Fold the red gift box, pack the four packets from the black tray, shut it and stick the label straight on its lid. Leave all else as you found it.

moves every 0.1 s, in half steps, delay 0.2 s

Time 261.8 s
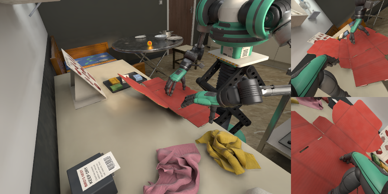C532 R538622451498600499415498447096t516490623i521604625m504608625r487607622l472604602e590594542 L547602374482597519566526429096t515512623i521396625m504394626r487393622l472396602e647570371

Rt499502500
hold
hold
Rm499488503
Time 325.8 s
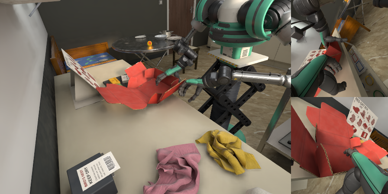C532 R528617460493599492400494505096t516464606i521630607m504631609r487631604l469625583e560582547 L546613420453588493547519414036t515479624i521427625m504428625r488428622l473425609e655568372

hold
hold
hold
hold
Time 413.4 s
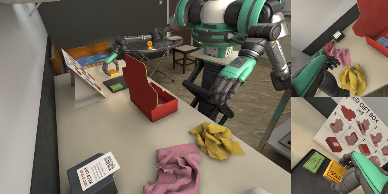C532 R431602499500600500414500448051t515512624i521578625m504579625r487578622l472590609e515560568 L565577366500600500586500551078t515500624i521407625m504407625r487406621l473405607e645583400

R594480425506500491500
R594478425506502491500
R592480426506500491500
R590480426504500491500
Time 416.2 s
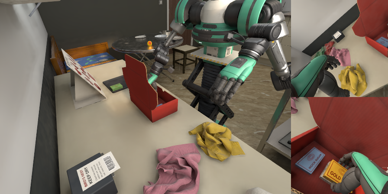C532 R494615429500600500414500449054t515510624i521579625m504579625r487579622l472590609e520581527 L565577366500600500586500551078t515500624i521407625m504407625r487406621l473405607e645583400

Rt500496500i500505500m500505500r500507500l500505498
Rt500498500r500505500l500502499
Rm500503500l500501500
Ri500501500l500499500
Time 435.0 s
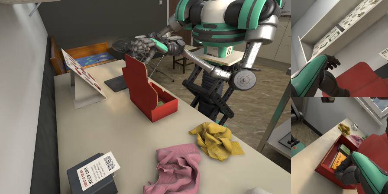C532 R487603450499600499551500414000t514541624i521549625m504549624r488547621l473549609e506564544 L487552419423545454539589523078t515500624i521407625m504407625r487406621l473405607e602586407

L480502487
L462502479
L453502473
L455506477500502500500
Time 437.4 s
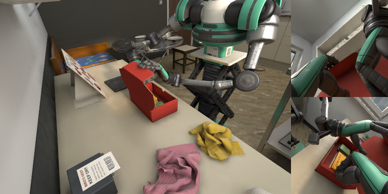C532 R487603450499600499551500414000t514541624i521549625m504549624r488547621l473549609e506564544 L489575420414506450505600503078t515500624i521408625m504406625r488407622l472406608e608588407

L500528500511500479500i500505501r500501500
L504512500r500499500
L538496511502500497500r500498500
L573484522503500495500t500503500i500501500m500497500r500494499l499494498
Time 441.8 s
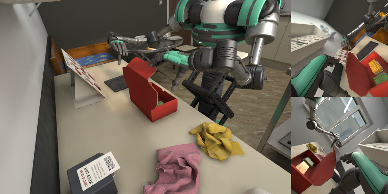C532 R459565460512570430551435444096t515487623i521606624m504606625r488607621l472604602e507563550 L512560378447579532543557430096t515512623i521395624m504394625r488393622l472396602e601575391

L479518466506534539500
L487512480503522525500
hold
hold
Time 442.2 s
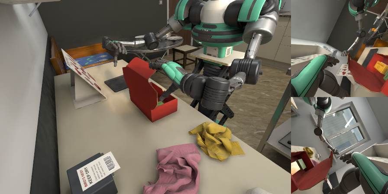C532 R457564454516559421562432461096t515487623i521606624m504606625r488607621l472604602e504563537 L507563372438561549509568427096t515512623i521395624m504394625r488393622l472396602e591565388

hold
hold
hold
L503498499
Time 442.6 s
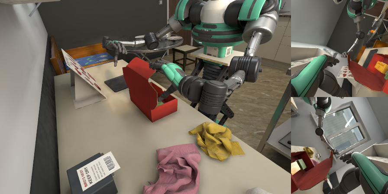C532 R458564455516559421562432461096t515487623i521606624m504606625r488607621l472604602e504563537 L507563371437559552504568427096t515512623i521395624m504394625r488393622l472396602e589562387

hold
hold
L502500501
hold
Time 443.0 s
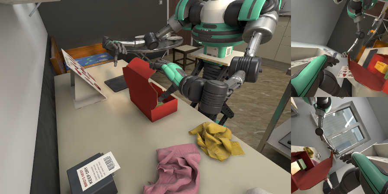C532 R457564455516559421562432461096t515487623i521606624m504606625r488607621l472604602e504563537 L507563371438559551504568427096t515512623i521395624m504394625r488393622l472396602e589563387

hold
R519508469501498503500t500501500e503504495 L481508531500502500500
R537518440500496504500i500499500m500499500r500499500l500499500 L462518561497506501500t500499500i500501500r500501500l500501500
R542526432501496503500 L453528572497506498500m500501500e487516525
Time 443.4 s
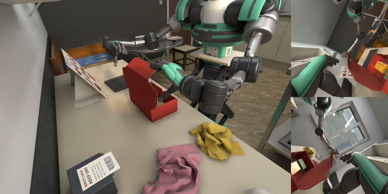C532 R457564455516559421562432461096t515487623i521606624m504606625r488607621l472604602e504563537 L507563371438559551504568427096t515512623i521395624m504394625r488393622l472396602e589563387

R536532442502496501500 L460532560497504498500e494514517
R522540464503500499500 L477542537500500496500i500497499
R509546485502504497500 L491548515502498497500
R502542497502504497500 L496544502502496497500
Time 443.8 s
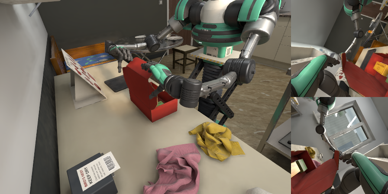C532 R466570441517561422564434462096t515488623i521605624m504605625r488606621l473600604e505566533 L498569385440561552502566425096t515511623i521400626m504395625r488394622l472397602e587566391

R500534500502502497500 L497532501502498497500
R498522499i501494502 L500520500i501499500
Ri501492503 L497512501
Ri501491503m500498501 Li502502501
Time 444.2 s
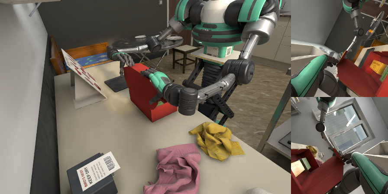C532 R466577441517561422561432460096t515488623i520610622m504606625r488606621l473600604e507568532 L498577386441561553505568427096t515511623i520393624m504395625r488394622l472397602e587567393

Ri501490503 Li503504502
Ri501489504 Li503505502
Ri501488503m500497501 Li503506502
Ri500487504 Li502507502
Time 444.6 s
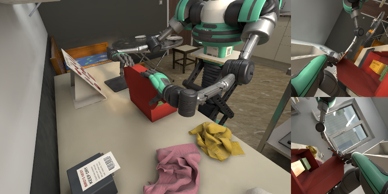C532 R466577441517560422561432461096t515488623i521609622m504607625r488606621l473600604e507569531 L498577386441561553505568427096t515511623i520391623m504395625r488394622l472397602e587568393

Ri500486504m500497501 Li502507502
Ri500483505m500497501 Li502507503
Li502507503
Ri500484504m501497501 Li502508503
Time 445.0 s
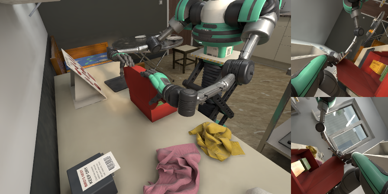C532 R466577440517560422561432461096t515488623i521607623m504606625r488606621l473600604e507569531 L498577386441561553505568427096t515511623i521393623m504395625r488394622l472397602e587568393

hold
hold
R502510501510508492500t500502501i500484503m501495500r500498500l499502499 L503508502503492488500t500498501i502509503m500502500r500502500l500500501
R507510504515514483500 L509508505508486479500
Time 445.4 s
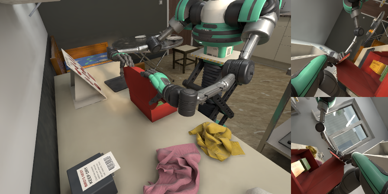C532 R466577440517560422561431461096t515488623i521604625m504605626r488606621l473600604e507569531 L498577386441561553505568427096t515511623i521395624m504395625r488394622l472397602e587568393

R510510506518516478500 L511508509512486477500i502509503l500501501
R510508506516516477500t500505501i500486503m501493500r500497500l499500500 L510506511512486477500t500498500i501504501m500503500r499501500
R510508504515516476500t500506501 L508506510513486475500t501494502i500503501m500501500r499505500l500505503
R510508504513516475500i499488503m500493501e512506533 L508504510516484477500t501491502i499504501m500502500
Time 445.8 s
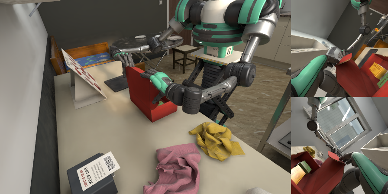C532 R469577441519564426549428451096t515489623i522600626m504604625r488604621l472601604e509571535 L500577387444564553519572433096t514510624i522396625m504397625r488396622l472397603e591572395

R512508503510516476500t502503501m500493501l500502499 L507502511519484481500t501492502i499506502m500503501r500504500
R513508501508518476500t502503501i498497501m500496501r500497500l500499500 L507502516519484484500t502493501m500503500r500503500l500502501
R514510500504520474500t503508502i499499500r500495500l500498501 L507502516520482487500e534528517
R515510498501520475500t504509502i499500500 L504502517523480489500t503495501e544528513
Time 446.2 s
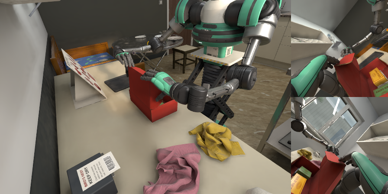C532 R471577442522565427533425443091t512494624i522598627m504602625r488601621l472599605e512572541 L502578389448565555535575444091t513504625i522397625m504398625r487401622l472401605e595577398

R518508494498520477500i499500500 L503504518523480493500e540530523
R518508490494522480500 L502504520523480498500t504494501e533532534
R518508490489522479500 L500504519522478502500e536532537
R518506490487522483500 L499504521521478504500e542528531
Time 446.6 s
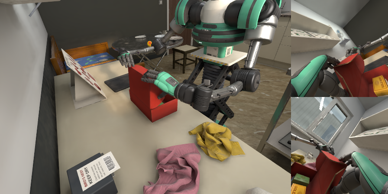C532 R473577442523560423512420441088t511497625i522599626m504602625r488597621l472597606e518576547 L503578392445561557547579461089t512503625i521399626m503400625r487403622l472403606e603583401

R516506489485524486500 L497504520520478505500m500501500r500501500l500501500e543524529
R515506488486522489500 L497504517519478507500i500503501e539520529
R510504492491514492500 L498502511513486506500e524514522
L499500506505494503500t503496501i500503501e510506511
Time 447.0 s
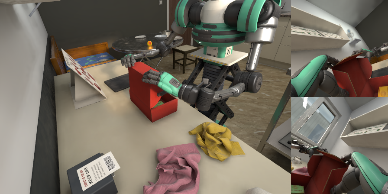C532 R476578440515548414491414450085t511500625i522600626m504600625r488596621l472597606e527582549 L502578395433549556549586483086t512502625i521399626m504401625r487404622l472404606e611589408

L498500503t503496501
hold
hold
R513508506493494507500 L509506508496506510500e507500497
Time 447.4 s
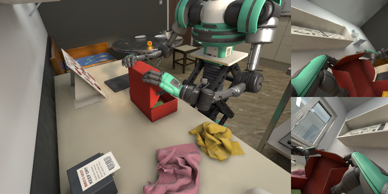C532 R477578439513546412488413453084t511500625i521600626m504599626r488596621l472597606e531585549 L502578396429546554548587488085t512501625i521401626m504401625r487404622l472404606e614590410

R521514511486490515500 L520512513493510519500e512500496
R525516513484488518500 L527516514491512525500e509502501
R525516513484486518500 L524516515491512525500
R525518513483486520500 L524516515491512525500
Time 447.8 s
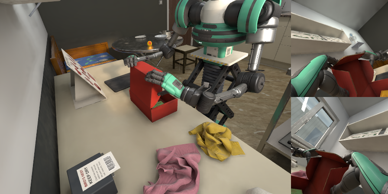C532 R479579441513541410496409458084t512501625i521601626m504599626r488596621l472597606e533586548 L505579397428541555539591483084t513500625i521400626m504401625r487404622l472404606e615590410

R524518515483486520500 L525516513491512523500
R524518515485488521500 L525516513490512524500e500498496
R524518515485490521500 L523518512490512524500e506496487
R523520512485490521500 L522520514488510523500e504496490
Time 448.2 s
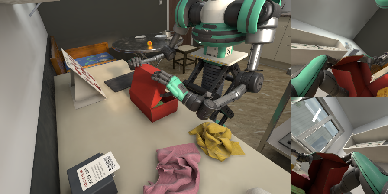C532 R484582444516532407513406469084t512501625i521600626m504599626r488596621l472597606e536589544 L510582400426532559521594474084t513500625i521400626m504401625r487404622l472404606e615591412

R521522511484490523500 L520522513487508525500
R520524513485492524500 L520524513485508524500
R519528512485492524500 L519526512485508524500
R517528511485492524500 L517528511485506524500
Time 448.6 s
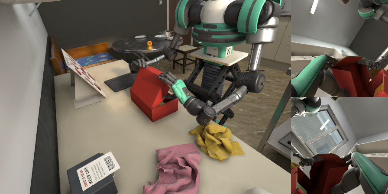C532 R489586447517525405530407481084t513501625i521599626m504599626r488596621l472597606e538590542 L515586403425524561502594465084t513500625i521401626m504401625r487404622l472404606e615590410

R516526508486494522500 L514526508488506523500
R511516505492496514500 L509516505
L503506502498502503500
hold
